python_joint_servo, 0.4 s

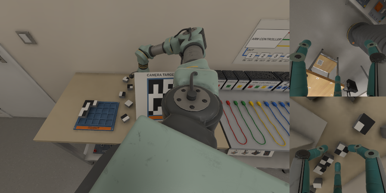R joints 80 82 -109 82 -107 71 -142, 361 -605 68, 0 0 -100, 54 -84 0, 60, tips 0 -38 147, 33 19 146, -33 19 147. L joints -8 127 15 117 -82 93 -87, 354 382 408, 0 0 -100, 0 -100 0, 142, tips 0 82 147, 71 -41 147, -71 -41 147. Torso joints 489. Base. Head -62 50. Camera 61 -69 670, 30 -56 -77, -88 -48 0
right.servo_j([1.395, 1.433, -1.911, 1.439, -1.864, 1.240, -2.484])
right.gripper.move(0.060)
right.move_thumb(0.000, -0.038, 0.147)
right.move_index(0.033, 0.019, 0.146)
right.move_middle(-0.033, 0.019, 0.147)
left.servo_j([-0.139, 2.225, 0.258, 2.036, -1.434, 1.622, -1.525])
left.gripper.move(0.142)
left.move_thumb(0.000, 0.082, 0.147)
left.move_index(0.071, -0.041, 0.147)
left.move_middle(-0.071, -0.041, 0.147)
torso.move(0.489)
base.move(0.000, 0.000, 0.000)
head.move(-1.074, 0.874)

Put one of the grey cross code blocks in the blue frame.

right.servo_j([1.352, 1.407, -1.916, 1.405, -1.830, 1.183, -2.477])
right.move_index(0.033, 0.019, 0.147)
left.servo_j([-0.140, 2.226, 0.258, 2.035, -1.433, 1.621, -1.525])
